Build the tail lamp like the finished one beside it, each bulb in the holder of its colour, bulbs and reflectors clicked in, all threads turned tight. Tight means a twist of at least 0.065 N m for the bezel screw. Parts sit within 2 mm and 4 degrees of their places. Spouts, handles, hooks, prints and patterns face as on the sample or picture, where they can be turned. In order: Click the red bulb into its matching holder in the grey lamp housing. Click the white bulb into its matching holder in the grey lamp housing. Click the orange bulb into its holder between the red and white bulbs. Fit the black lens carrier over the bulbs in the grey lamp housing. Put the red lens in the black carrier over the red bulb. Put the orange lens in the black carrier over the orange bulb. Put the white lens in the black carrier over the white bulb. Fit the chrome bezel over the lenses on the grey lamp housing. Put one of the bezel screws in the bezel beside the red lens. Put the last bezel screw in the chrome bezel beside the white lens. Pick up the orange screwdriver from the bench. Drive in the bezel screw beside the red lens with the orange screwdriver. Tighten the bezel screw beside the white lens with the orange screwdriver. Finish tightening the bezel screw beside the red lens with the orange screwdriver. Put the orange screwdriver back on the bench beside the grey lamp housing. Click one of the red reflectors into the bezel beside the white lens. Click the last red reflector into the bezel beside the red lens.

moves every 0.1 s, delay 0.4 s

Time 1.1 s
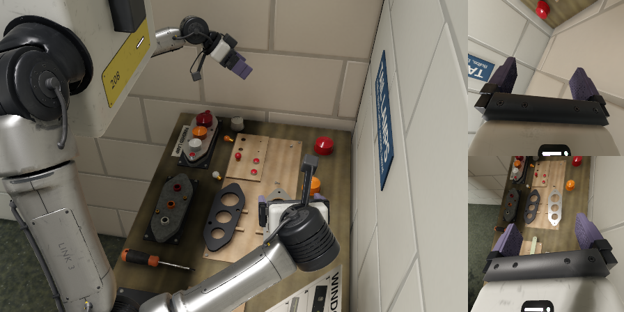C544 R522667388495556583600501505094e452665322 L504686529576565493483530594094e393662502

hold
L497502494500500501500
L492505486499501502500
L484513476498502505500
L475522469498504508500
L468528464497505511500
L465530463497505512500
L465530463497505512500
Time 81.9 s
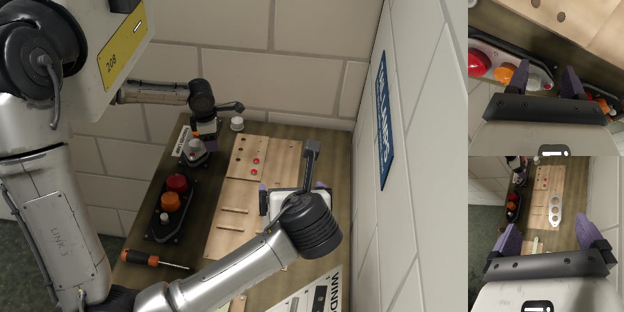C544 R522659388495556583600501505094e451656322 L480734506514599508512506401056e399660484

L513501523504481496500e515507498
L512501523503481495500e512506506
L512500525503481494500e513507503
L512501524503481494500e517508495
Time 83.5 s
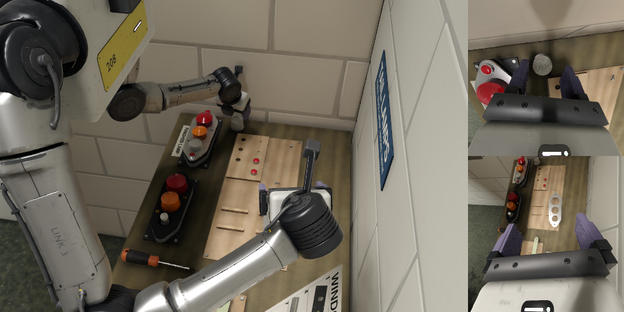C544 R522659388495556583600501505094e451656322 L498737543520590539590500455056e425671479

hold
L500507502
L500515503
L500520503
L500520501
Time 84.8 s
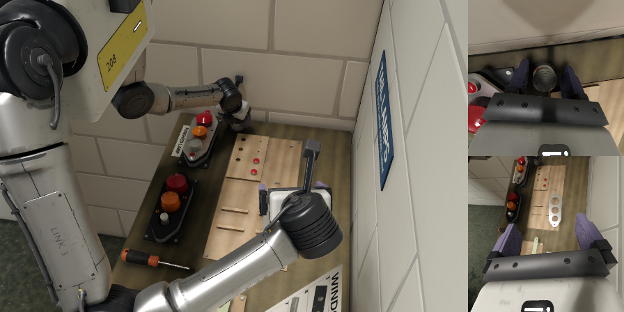C544 R522659388495556583600501505094e451656322 L499748545520590539589500455056e430672482

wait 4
L500500500500500500460
L500500500500500500461
hold
L500498499
L499490496
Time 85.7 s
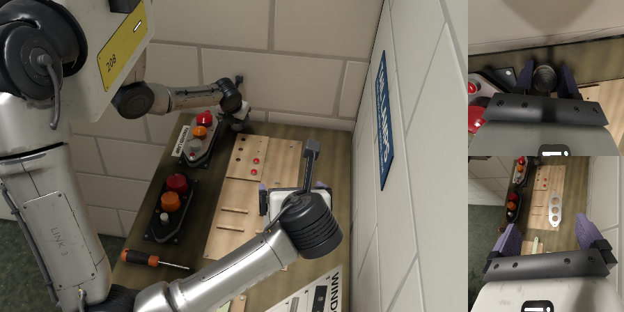C544 R522659388495556583600501505094e451656322 L499748545520590539589500455039e430672482

L498481490
L494475482499504502500
L491474475499509504500
L488482472498514506500
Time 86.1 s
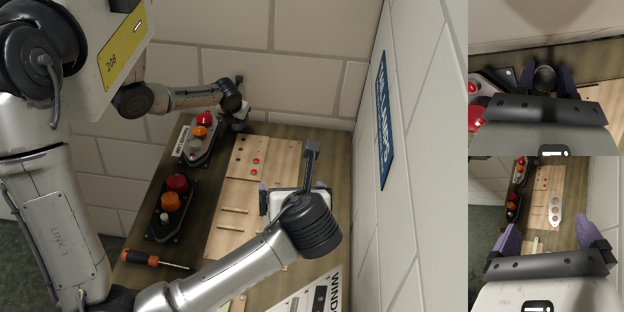C544 R522659388495556583600501505094e451656322 L499746544520590539589500455038e429672482

L487491470497517506500e473491501
L486496470497518506500e469490514
L485497470497519506500e468489519
L485497471497519506500e473489515
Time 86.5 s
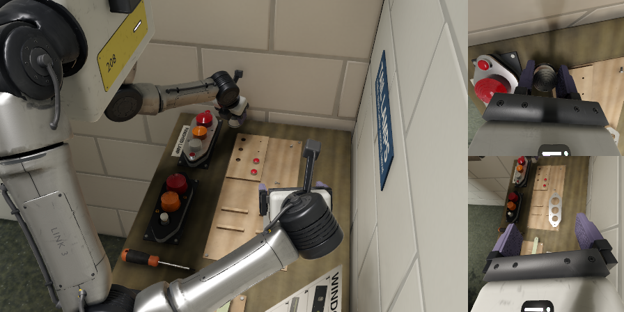C544 R522659388495556583600501505094e451656322 L496737537520591536585502448038e423670477

L486496470496519505500
L486496469496519505500
L486496470497520504500
L486496470497520504500
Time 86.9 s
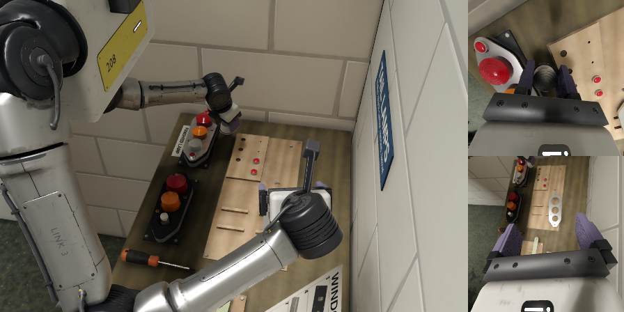C544 R522659388495556583600501505094e451656322 L490735523519594527566507426038e409665482

L486496470497520503500
L486496470497519503500
L486496470497519502500
L485496470496520502500
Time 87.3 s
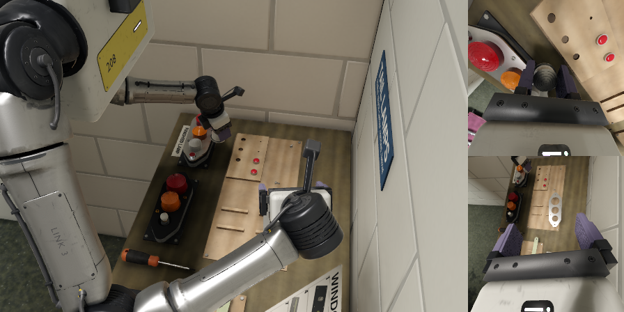C544 R522659388495556583600501505094e451656322 L484733510520597517543507410038e400661485

L486496470496520502500
L486496470497520502500
L486496469497520501500
L486496470496520500500
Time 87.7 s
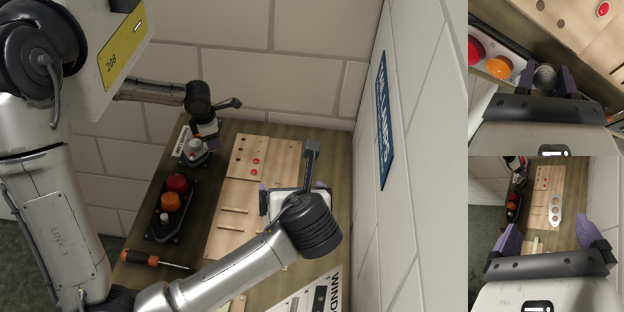C544 R522659388495556583600501505094e451656322 L478731498520598507516504401038e394656488

L486496471496519499500
L486495470496519499500
L486495469496520499500
L485496470497520499500
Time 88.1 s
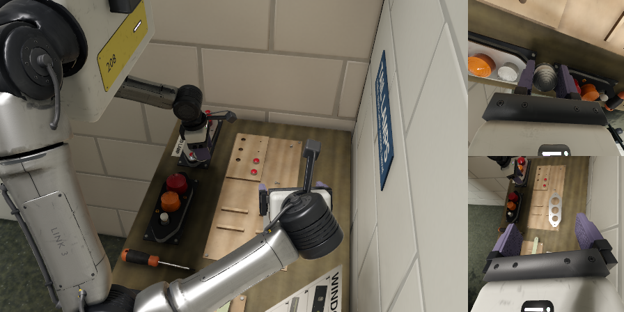C544 R522659388495556583600501505094e451656322 L473730487519598498491500400038e390653492

L486496471497520498500
L486495470496519497500
L486495470496519497500
L485495470496519497500
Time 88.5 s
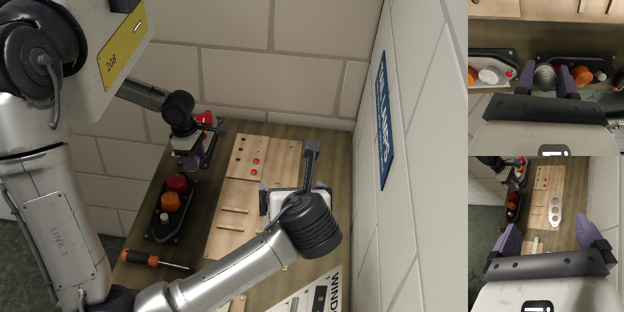C544 R522659388495556583600501505094e451656322 L467728473518598487460495408038e387650499

L486495469496519496500
L486495470496519495500
L486496470496519495500
L486495470496519495500
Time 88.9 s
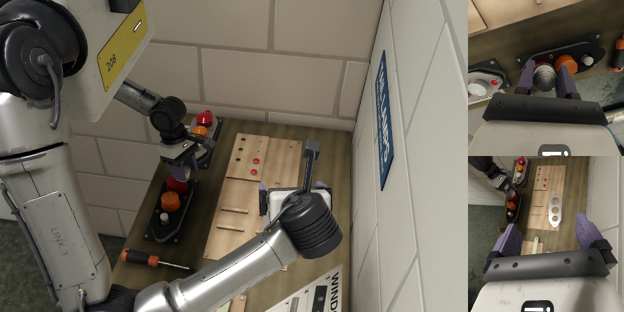C544 R522659388495556583600501505094e451656322 L461726461517596477437493423038e386648504

L486495470496519495500e505503505
L486498470496519494500
L486504471496518494500
L491522480497513495500
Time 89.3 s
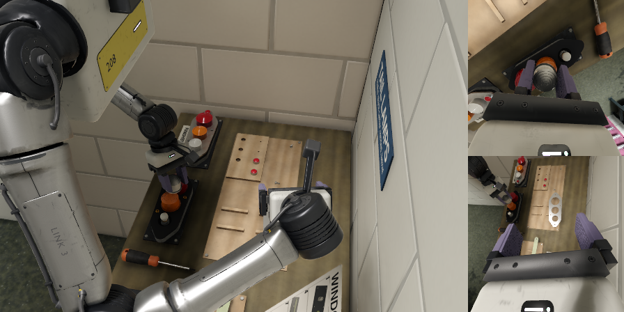C544 R522659388495556583600501505094e451656322 L456724450517594469420494440038e387648507

L495537489498507498500
L499537496
L499526499500500500500
L499514500
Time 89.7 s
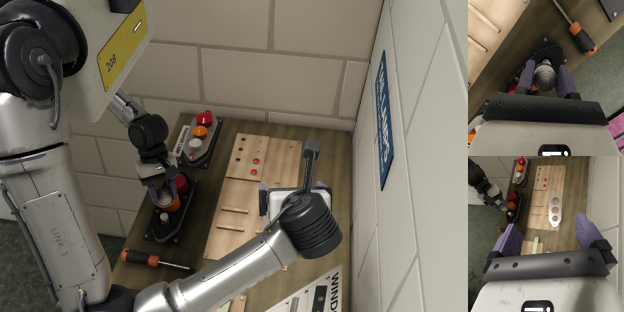C544 R522659388495556583600501505094e451656322 L450727437515590460406500465038e392651509

hold
hold
hold
hold
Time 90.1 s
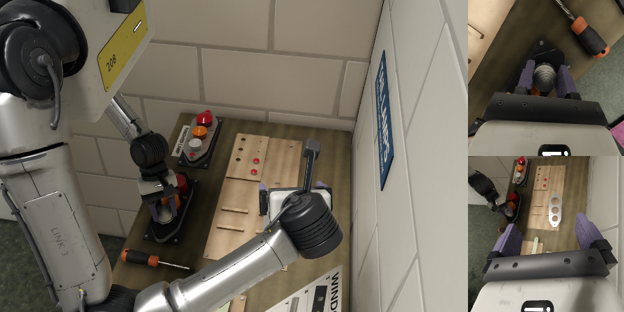C544 R522659388495556583600501505094e451656322 L450738436515590459406500466038e396655507

L500501501
L499503501501500500500
L499505501
L499505499
L500505500500500501500
L500505500
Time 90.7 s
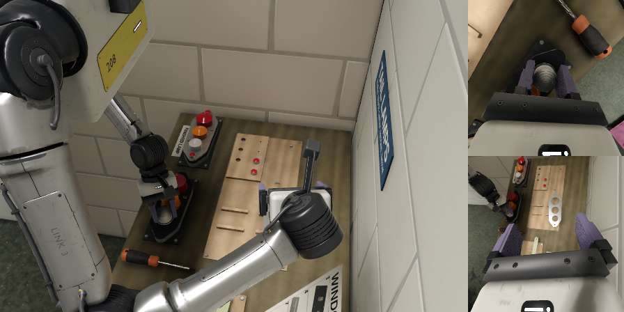C544 R522659388495556583600501505094e451656322 L450739436515590459406500466038e396655507

hold
hold
L500501500
hold
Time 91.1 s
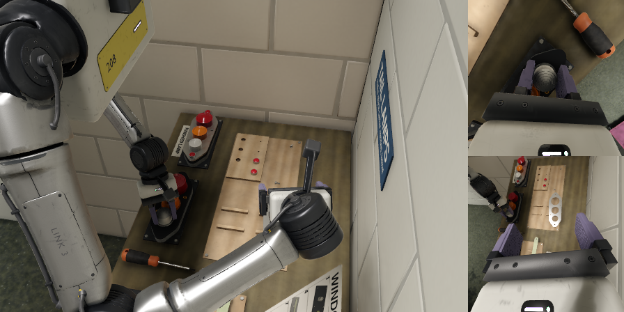C544 R522659388495556583600501505094e451656322 L449741436514590459406500466038e397656507

hold
L500500500
hold
hold
hold
L500500500500500500511
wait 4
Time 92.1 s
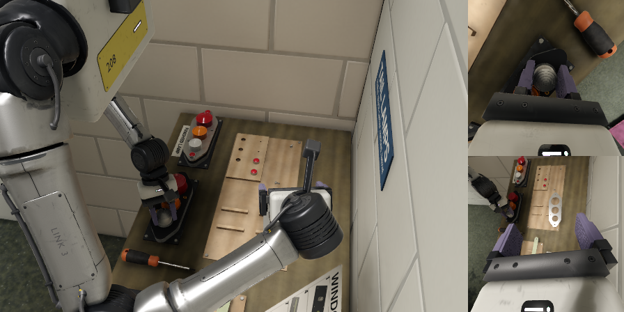C544 R522659388495556583600501505094e451656322 L449742436514590460406499466038e397656507

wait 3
L500489500500500500540
L502478500500500500540
L510469500502502500540
L521468500504503500540
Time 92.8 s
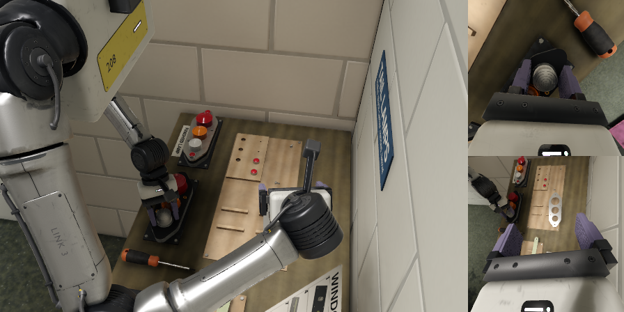C544 R522659388495556583600501505094e451656322 L449742436514590460406499466049e397656507

L538480498507505499533
L550498498509507499500
L557508498509509500500
L557509499510509501500e551527485
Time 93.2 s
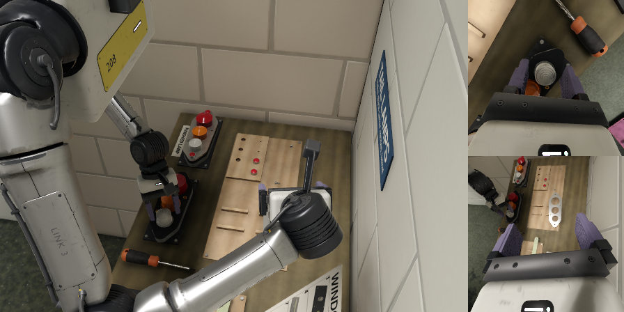C544 R522659388495556583600501505094e451656322 L451734436513591460406500467061e396655508

L556509500510509501500e552524482
L556509498510509501500
L556509499510509501500
L557508499509509501500
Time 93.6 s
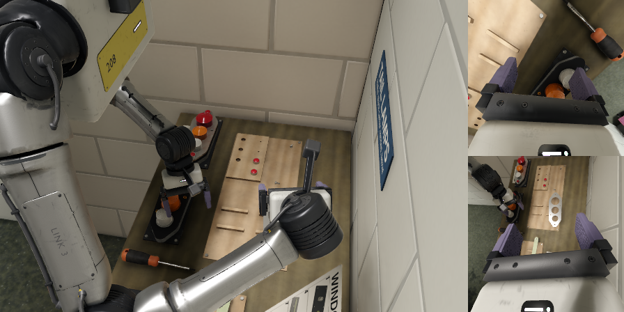C544 R522659388495556583600501505094e451656322 L469730436511595469403503476094e409663505

L556509499509509502500
L556509499509509502500
L553508498509508502500
L549507499508508502500
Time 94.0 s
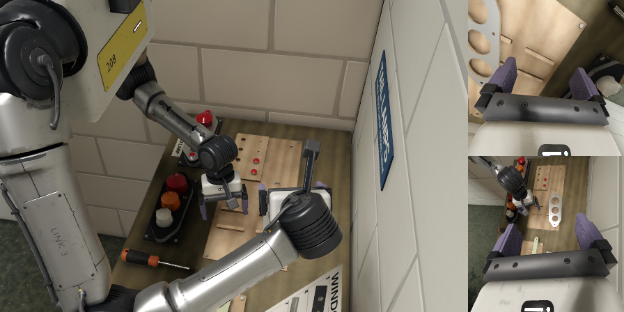C544 R522659388495556583600501505094e451656322 L495735436506599484400504491094e437673497

L535509500506505502500
L520511500503503501500
L506509500
hold
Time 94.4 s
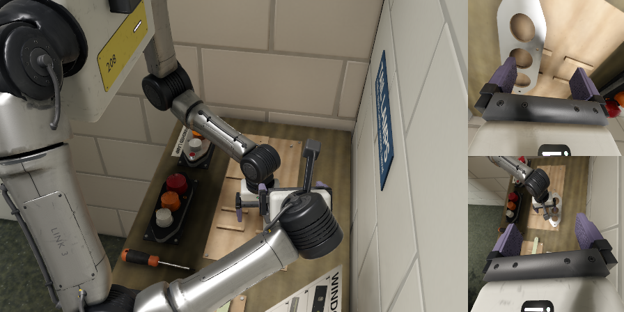C544 R522659388495556583600501505094e451656322 L517738435501600496400501504094e460674490

hold
L500500500
hold
hold
